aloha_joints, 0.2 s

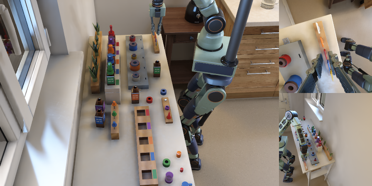R joints -10 31 -48 124 37 40 9, 365 -200 93, 0 0 -100, -95 -30 0, 20. Torso joints 404. Base. Camera 106 1361 1067, 16 -70 -69, -97 -23 0
[-0.169, 0.548, -0.834, 2.166, 0.649, 0.696, 0.155, 0.15, 0.404, 0.000, 0.000, 0.000]

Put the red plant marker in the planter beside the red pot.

[-0.172, 0.547, -0.835, 2.167, 0.647, 0.695, 0.156, 0.15, 0.404, 0.000, 0.000, 0.000]
